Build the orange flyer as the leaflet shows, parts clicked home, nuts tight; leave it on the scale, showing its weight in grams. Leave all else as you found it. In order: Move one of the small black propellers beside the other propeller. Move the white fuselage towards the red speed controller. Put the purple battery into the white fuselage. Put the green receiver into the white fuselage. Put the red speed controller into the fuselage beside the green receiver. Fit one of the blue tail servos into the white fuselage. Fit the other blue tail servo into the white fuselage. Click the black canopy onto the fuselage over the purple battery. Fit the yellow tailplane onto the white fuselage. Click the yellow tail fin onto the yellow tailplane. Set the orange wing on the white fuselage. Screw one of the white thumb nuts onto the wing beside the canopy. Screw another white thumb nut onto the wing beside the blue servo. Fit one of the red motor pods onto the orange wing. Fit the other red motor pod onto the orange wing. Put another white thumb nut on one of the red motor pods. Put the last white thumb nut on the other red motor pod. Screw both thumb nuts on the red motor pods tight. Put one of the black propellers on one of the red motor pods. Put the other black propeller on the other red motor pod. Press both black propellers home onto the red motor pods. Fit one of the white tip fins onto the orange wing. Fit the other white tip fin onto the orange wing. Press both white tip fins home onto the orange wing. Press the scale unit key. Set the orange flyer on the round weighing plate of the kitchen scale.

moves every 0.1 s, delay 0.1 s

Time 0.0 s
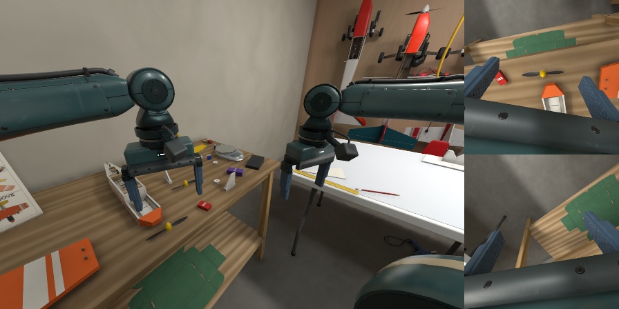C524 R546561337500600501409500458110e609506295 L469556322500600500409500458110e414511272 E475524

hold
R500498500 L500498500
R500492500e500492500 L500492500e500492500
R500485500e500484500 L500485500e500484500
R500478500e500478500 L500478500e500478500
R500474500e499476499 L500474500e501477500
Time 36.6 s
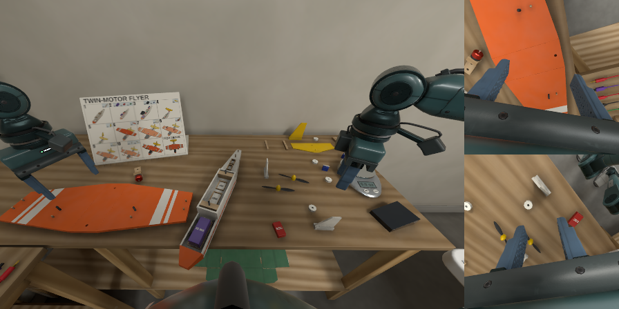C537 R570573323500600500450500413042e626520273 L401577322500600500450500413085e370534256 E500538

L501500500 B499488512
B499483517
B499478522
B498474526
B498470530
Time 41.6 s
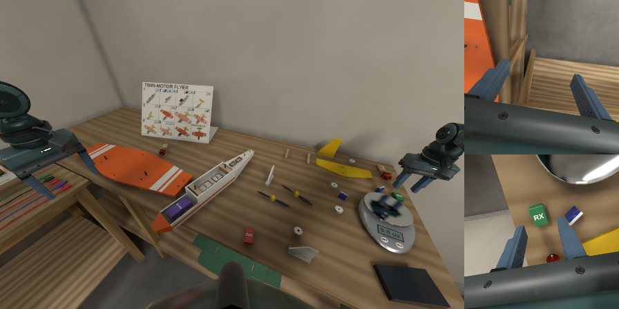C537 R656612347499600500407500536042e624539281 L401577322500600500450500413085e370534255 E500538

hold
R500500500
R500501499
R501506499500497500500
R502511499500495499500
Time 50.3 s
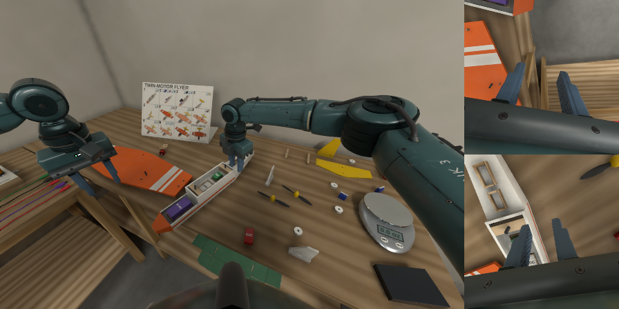C537 R508600362502600502569500427029e565530315 L424578320500600500430500429045e373531266 E500538

R554500497501505498500 L551517494500516499500
R554500497502505498500 L551517494500516499500
R554500497502505498500 L550518495500516499500e525497536
R555500497501505498500 L550518495500516500500
R555500497501505497500e535496482 L551517494500516500500
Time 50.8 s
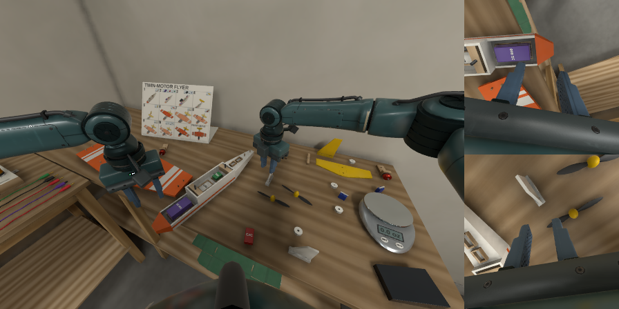C537 R537599360506600505562500421029e589527309 L451587317500600500412500452045e384529284 E500538

R555500497501505497500e533497481 L551517494500516500500
R554499497502505498500e533499479 L550517494500515499500
R554500497501505498500e530500479 L550518494500515499500
R554500497501505498500e528501478 L551517495500516499500
R554500497501505497500e525500478 L551517495500516500500
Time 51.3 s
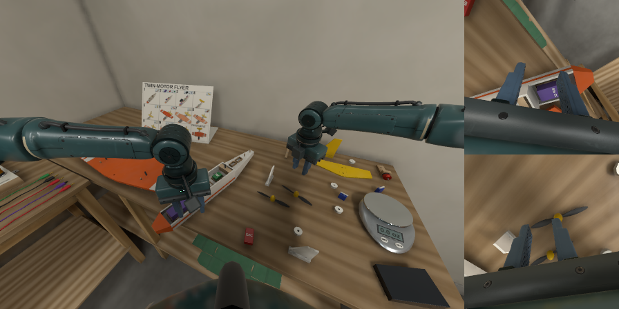C537 R565599359511599507554500416029e606527298 L477596314500600500402500478045e404531303 E500538

R555500497501505497500e523501478 L551517495500516500500
R554499498501505497500e520502480 L550518494500516500500
R554499497501505498500e520503478 L549518494500516499500
R554500497501505498500e518504479 L544516495501514499500
R555500497501505497500e515503481 L537515496501512499500
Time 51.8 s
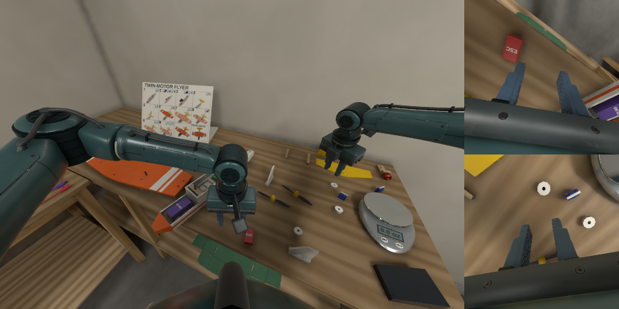C537 R591599357515598508548500412029e618528287 L501605312499600500400499505045e431536314 E500538

R554500497501505497500 L523515498500507500500
R554499498502505497500 L509515499
R554499498502505498500 L501509500
R553500498502505498500
R551505497501505497500 L500500500
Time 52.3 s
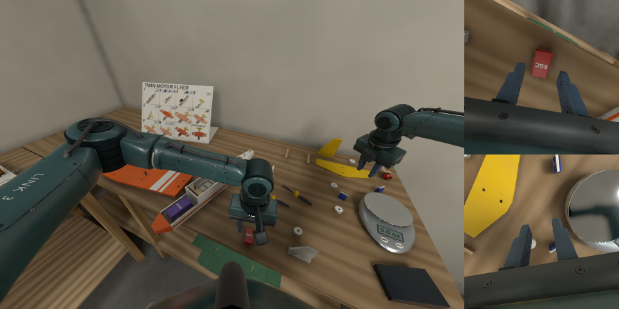C537 R623599356521597509538500408029e625530278 L514613310499600500402500519045e442541315 E500538

R546511497501505497500e502503498
R533520499
R519525500501501499500 L500500500
R508524500
R502517500
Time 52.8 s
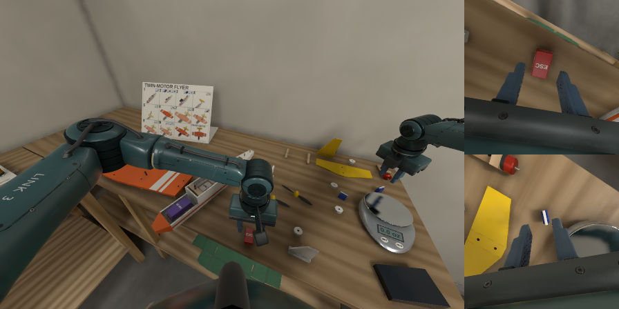C537 R643606355525597509533500405029e626534277 L514613310500600500402500519045e442541315 E500538

R500509501
hold
R500500500
hold
R500501500 L500501500
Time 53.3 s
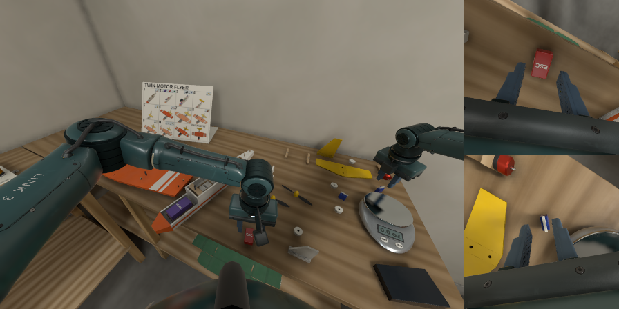C537 R644611355525596509533500405029e626535278 L514613310500600500402500519045e442541315 E500538

R500507499 L500507500
R500513499499501500500 L500513501501501499500
R501517499 L500516501
R500517500 L499515500500500500500
R500514500 L500514499
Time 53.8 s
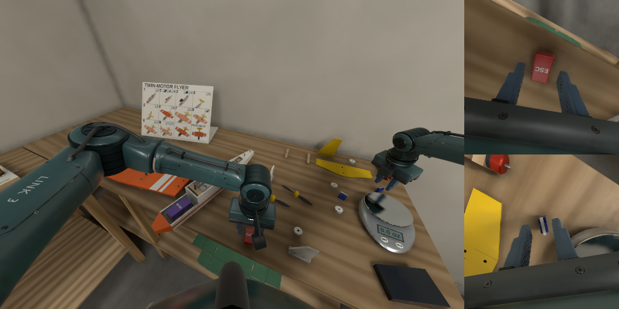C537 R644616354525597508532500405029e625537279 L514617311501600501402500520045e442543315 E500538

R500511500 L500510500
L500505501
hold
L500500500
R500500500500500500480 L500500499500500500477
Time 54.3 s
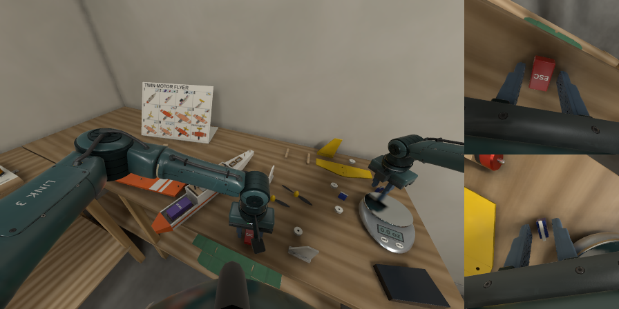C537 R644620354525597508532500405029e625539280 L514621311500600500402500519045e442546315 E500538

hold
L500500500
hold
hold
hold
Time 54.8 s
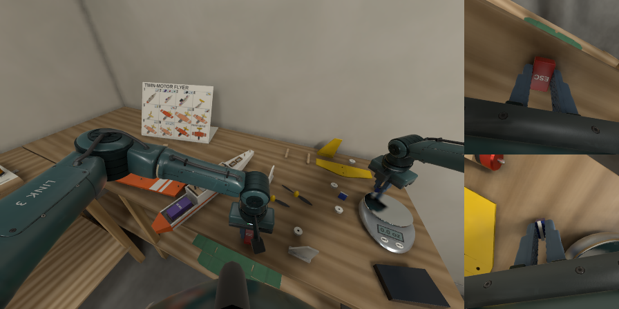C537 R644620354525597508532500405011e625539280 L514621311500600500402500519025e442546315 E500538

R500500500500500500497
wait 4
R500491499 L499489500
R500480499 L496477501e494483501
R500465500e504486491 L482470503500499500500
R500455500e503480492 L466470505500497500500
R500446500 L454471507500496500500
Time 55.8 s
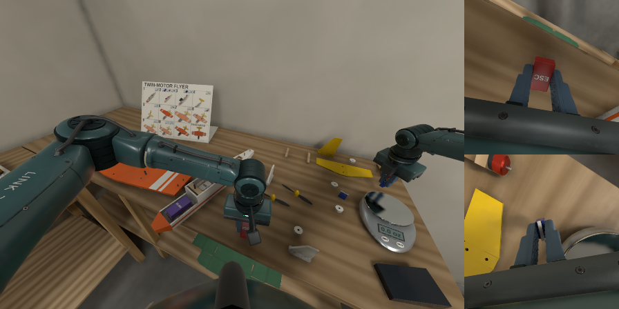C538 R644610354525596508532500405011e626537278 L509612311500600500402500518025e438540315 E500538

R499445498 L450474507500497500500
R497443498 L450474508500497501500
R493445496500499501500 L449474508500497501500
R480453491499494502500 L449474508499496501500
R466463485498489503500e505488486 L449474508499496500500
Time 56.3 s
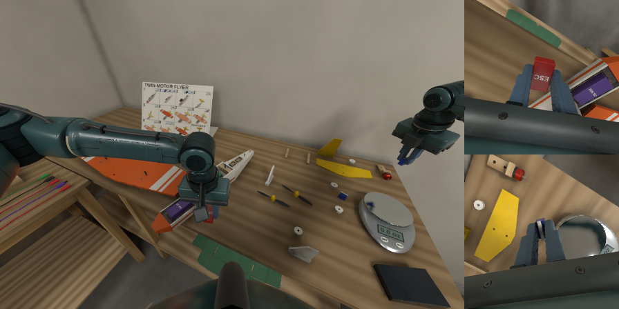C537 R642581353524597509533500406011e627527274 L484598315500600501401500512025e413532308 E500538

R455477481497485504500e506493484 L450475508500496500500
R449490479497482505500e506498485 L450475508500497501500
R446499478497482505500 L450474508500497501500
R446501477496482505500 L450474509500496501500
R445501477496482505500 L451475508500496500500
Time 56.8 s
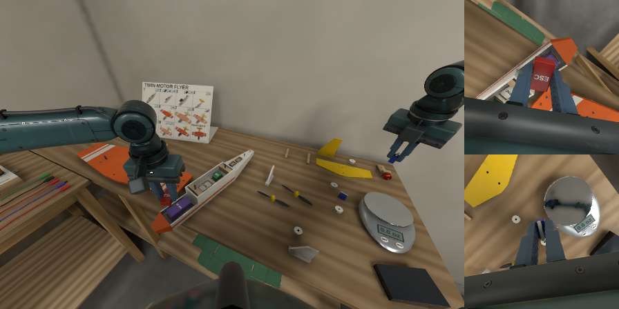C537 R617573343514598510558500419011e630525266 L457584319500600500400500506025e390528291 E500538

R445502477496482505500 L453477507500497500500
R446502477495483504500e498495503 L461480506500498501500e483497475
R446501477495483504500e496493507 L470484505500498501500
R447501478495483504500e494491510 L480490504
R449502478495484504500 L488494502500499500500
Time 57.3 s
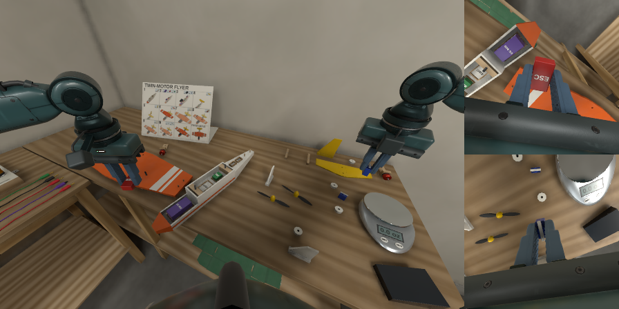C537 R589573331505600506581499441011e630524266 L437574322500600500400500501025e379527276 E500538

R457501482496486503500 L495497501
R466501485497489502500
R477501490498492502500
R485501494498495502500 L500500500
hold
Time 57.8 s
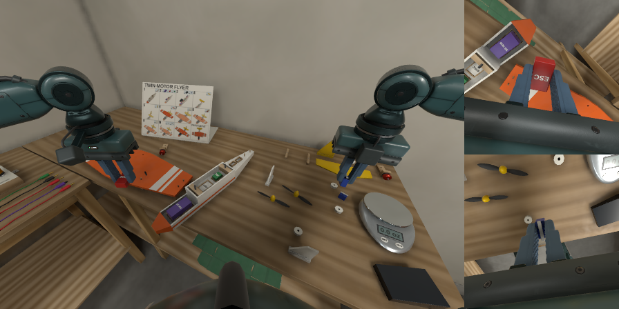C537 R571573323500600501591500459011e627521272 L435573323500600500400500500025e378527274 E500538

R498500499
hold
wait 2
B501503497
B502508491
B503514484
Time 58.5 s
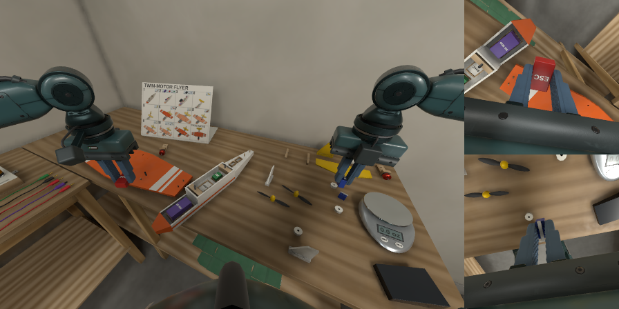C537 R570573323499600500592501460011e626521273 L435573323500600500400500500025e378527274 E500538

B504519478
B505524472
B506528467
B508532462
B509534459
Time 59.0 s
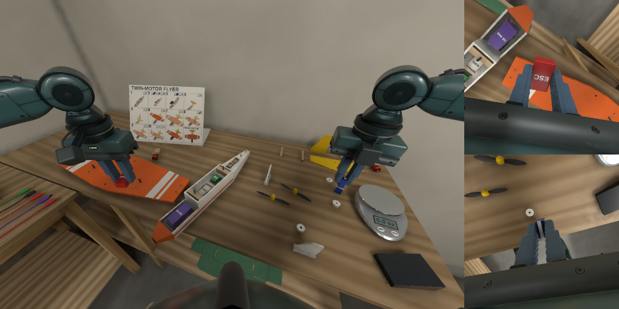C537 R570573323499600500592501460011e626521273 L435573322500600500400500500025e378527274 E500538

B509536457
B509537456
L500500500 B509537456
B509536457
B508535458
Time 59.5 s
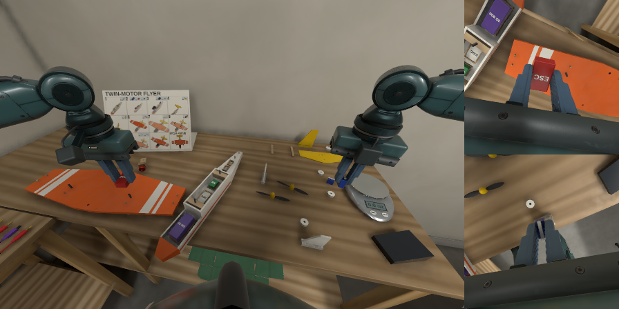C537 R570573323499600500592501460011e628521274 L435573323500600500400500500025e379527272 E500538

B508533461
B507529465
B506525470
B505521476
B503516482
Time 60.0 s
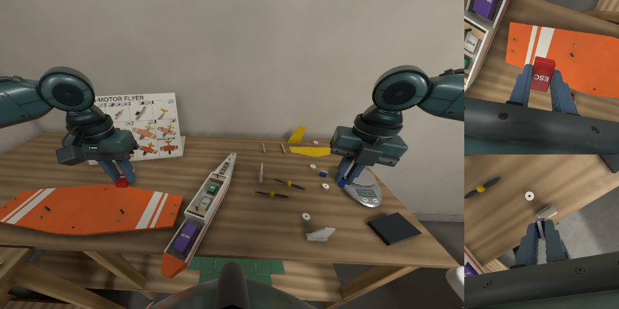C537 R570573323499600500592501460011e627521273 L435573323500600500400500500025e379527273 E500538

B502510488
hold
hold
hold
hold
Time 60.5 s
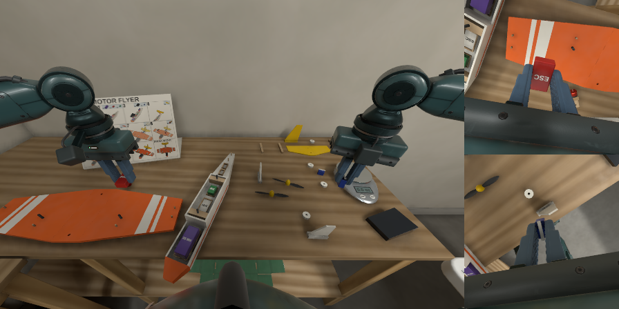C537 R570573323499600500592501460011e626521273 L435573323500600500400500500025e378527274 E500538

hold
L501489500
L505482501500501500500
L518494506500504500500
L532515511500507500500
L540529514500509500500
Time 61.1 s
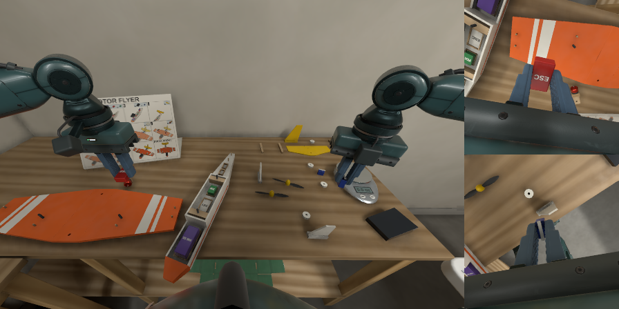C537 R570573323499600500592501460011e626521273 L438569324500600500400500503025e380526277 E500538

L542533514500509500500
L542535513500509500500e528505533
L542535514500509500500
L542534514501509499500
L541534513501509499500
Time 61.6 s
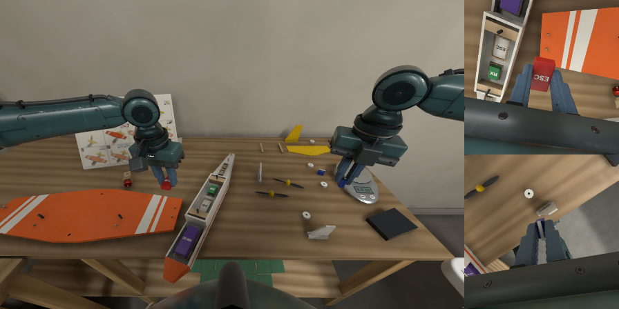C537 R570573323500600500592501460011e626521273 L459586331499600499402500519025e394528295 E500538

L537532512501509500500
L531528510500507500500
L519523507500504499500
L507518503e507505504
L501510501e502501501
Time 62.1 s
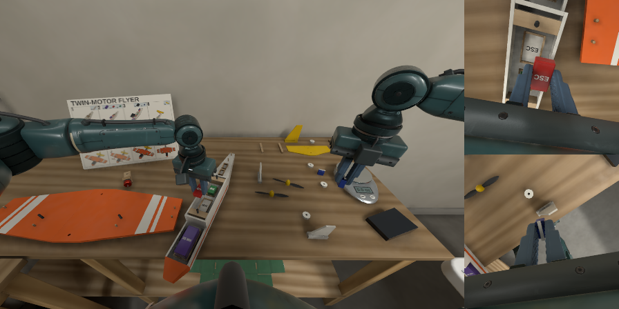C537 R570573323499600500592501460011e626521273 L476602336500600500405500531025e408536306 E500538

hold
hold
hold
L502500494
L505500488
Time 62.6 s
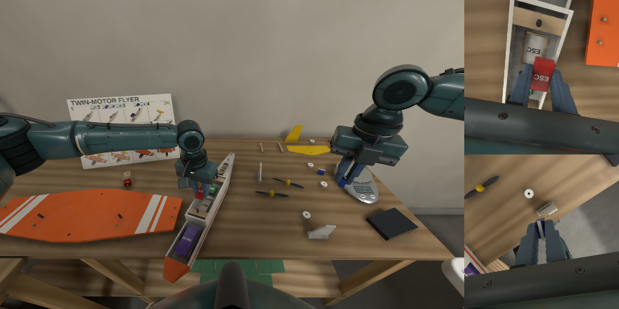C537 R570573323499600500592501460011e626521273 L477604337501600500405500531025e409536306 E500538

L506502486500500501500
L505505488
L503508492
L502509497
L500508499
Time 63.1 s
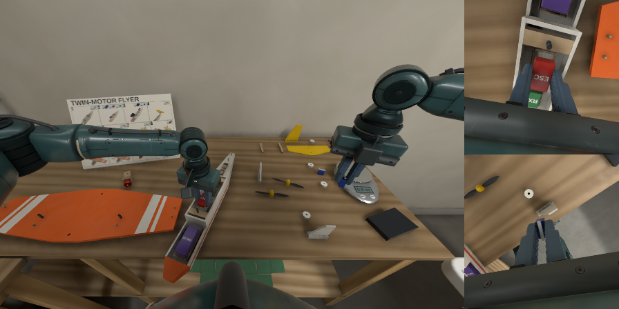C537 R570573323499600500592501460011e626521273 L479606331500600500405500531025e410536307 E500538

L500506500
L499505500
L500505501
L500506501
L500506500500500500510
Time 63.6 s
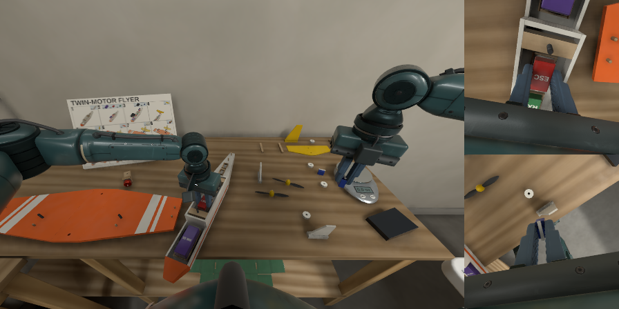C537 R570573323499600500592501460011e626521273 L479609331500600500405500531025e410538307 E500538

L500504499500500500509
hold
hold
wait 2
R500490500 L499489500
R497482502 L496479500
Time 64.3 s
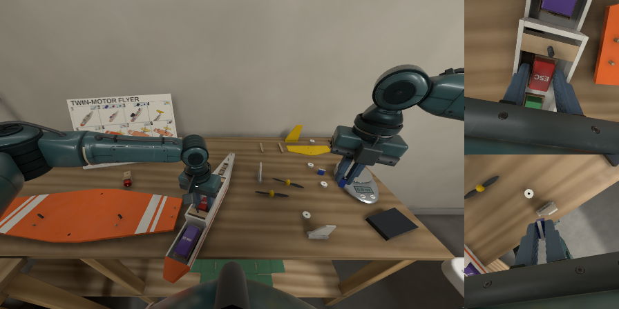C537 R570573323499600500592501460011e626521273 L479611331500600500405500531034e410539307 E500538

R484486510502499499500 L482473498500495500500
R470499518503499498500 L467474496500490500500
R460510524504499498500e472487534 L455476495500486499500e462486474
R458515526504499498500e468489536 L451479495500485500500
R458518526504499498500e466493536 L450480494500484500500
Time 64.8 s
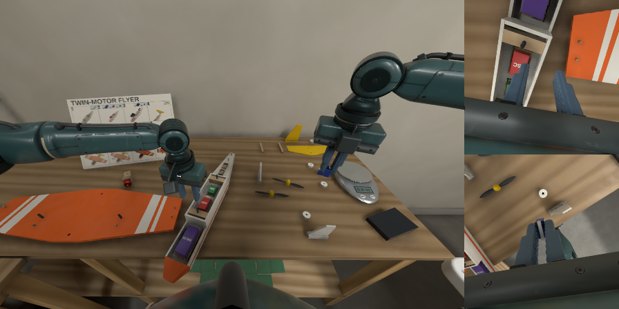C537 R559570329501600504592500461011e619516282 L467599329500600500402500520034e399533300 E500538

R458518527504498499500e464497534 L449480494500484500500
R457518527505498499500e462499532 L449480494500484500500
R457518527505499498500e460502530 L449480495499485500500
R458518527505499498500e458504528 L450480495499485500500
R458518527505499498500e457506525 L450481495500484500500
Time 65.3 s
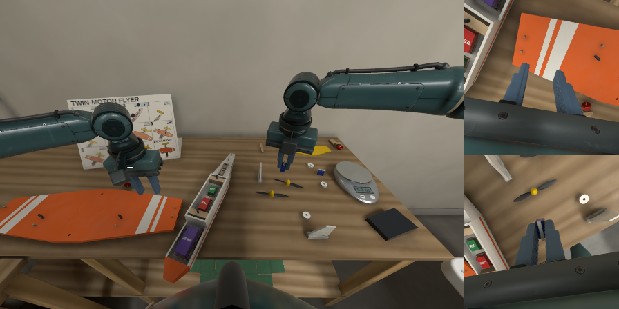C537 R537579343504599510593500463011e599514300 L441588326501600501400501491034e381531280 E500538

R457517527505498499500e456507522 L451481494500485501500
R457517527505498499500e456510519 L453482495500486501500
R458518527505498499500e454512517 L460485496500488500500
R458518527505499499500e452514514 L469488497500490500500
R457517527505499499500e450516511 L479492498500493501500
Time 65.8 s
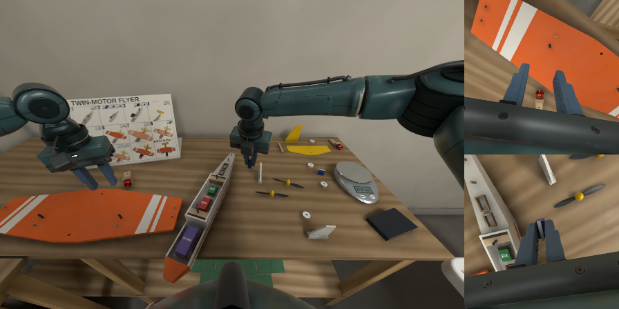C537 R514589356506598518594500466011e576519311 L416579323501600501406501466034e372532263 E500538

R458517527505498498500e450518507 L488495499500496501500
R463516524504498499500e454518504 L494497499
R470515520504499499500
R482514513 L500500500
R493514506
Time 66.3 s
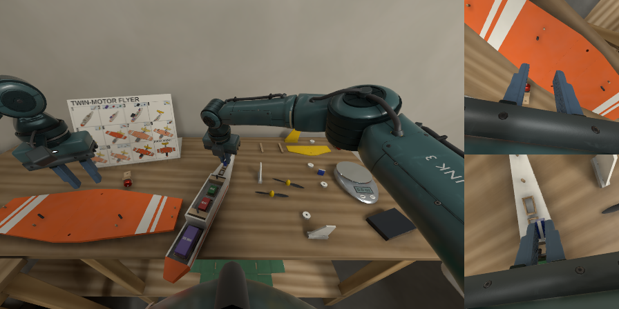C537 R494597368508597525595500468011e551528314 L410576322500600501409500459034e371533259 E500538

R500509502
hold
R500500500
hold
R500500501
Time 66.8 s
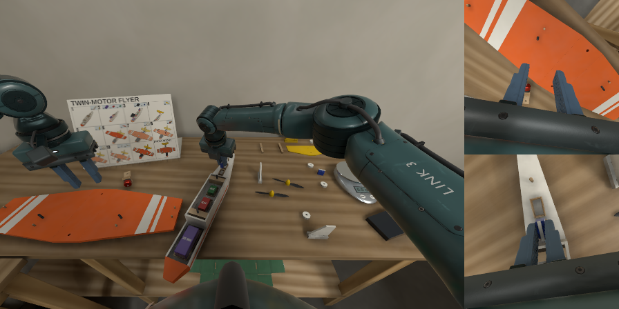C537 R492601369509596526595500468011e548531314 L410576323500600501409500460034e371533259 E500538

R501500506498499501500
R502501511496499503500
R502502513496499503500
R502504512496499503500
R501506508
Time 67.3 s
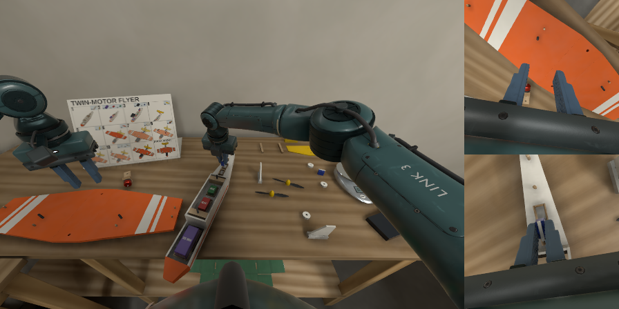C537 R493602373506597522595501469011e547533314 L410576323500600501409500460034e371533259 E500538

R501508504
R500508501
R500506501500500500500
R500506501
R500506500
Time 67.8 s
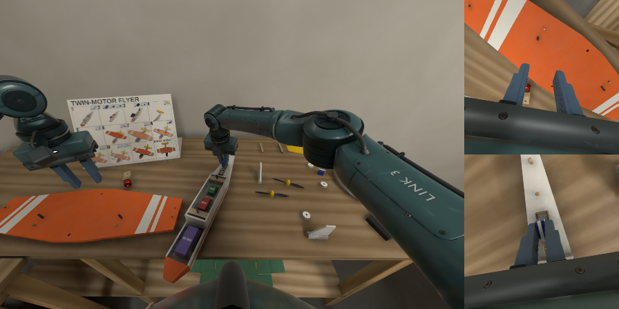C537 R494605375504598520595502470011e545537314 L410576323500600501409500460034e371533259 E500538

R500507500
R500510499500500500509
hold
hold
R500500500
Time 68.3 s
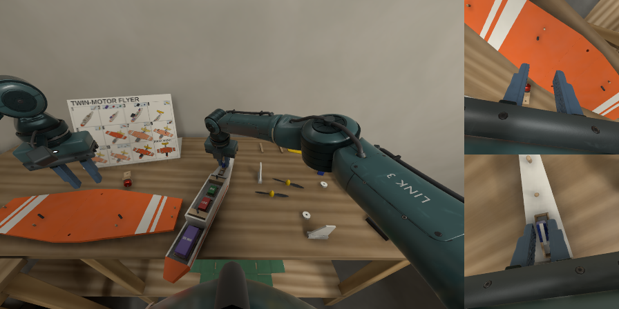C537 R494609375504598520595502470020e545539314 L410576323500600501409500460034e371533259 E500538

hold
hold
R500498500
R500495500
R500493500
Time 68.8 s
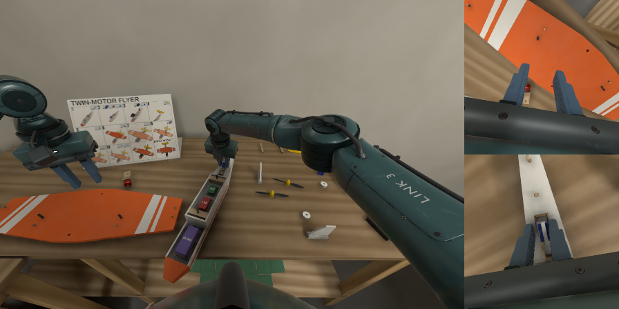C537 R494609375504598520595502470020e545539314 L410576323500600501409500460034e371533259 E500538

R500494499
R500496500
hold
hold
R500500500500500500489
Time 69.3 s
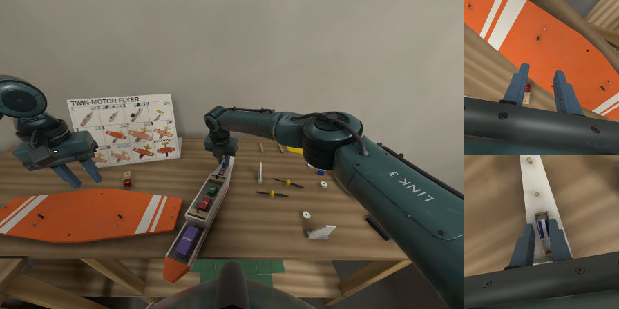C537 R494606375504598520595502470020e545538314 L410576323500600501409500460034e371533259 E500538

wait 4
R500500500500500500497
hold
hold
R501498501
R501496501501500499500
R502497502502501499500
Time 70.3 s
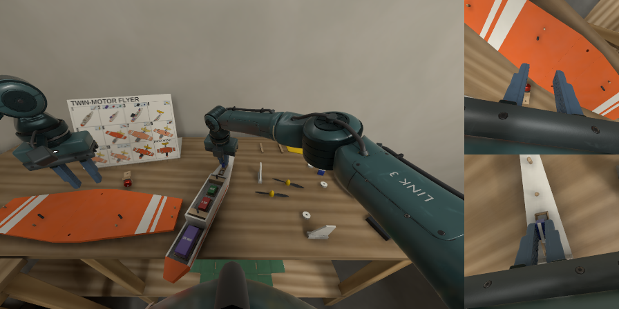C537 R494606375504598520595502470011e545538314 L410576323500600501409500460034e371533259 E500538

R502500502
hold
hold
R500501500
hold
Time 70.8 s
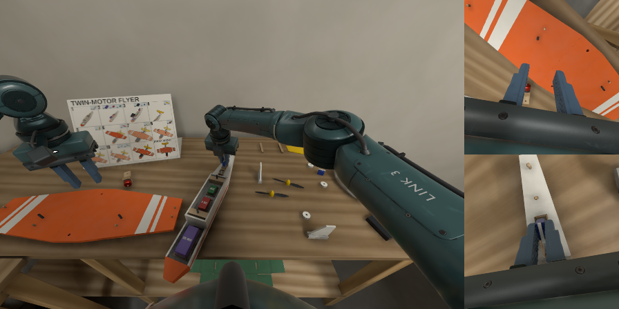C537 R494605376505598521595502469011e546537314 L410576323500600501409500460034e371533259 E500538

hold
hold
R500502500501500499500e499497499
R500505500e499499499
R499506499e498502500
R499506499500501500509e498503500
